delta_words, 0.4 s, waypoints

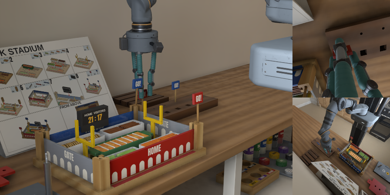R -12 359 1360, 1 100 1, 23 -1 97, 30. Base. Camera 456, 0 27 96, 100 0 0

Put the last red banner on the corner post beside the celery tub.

R right 0 tipaway 0 close 21 B500499500
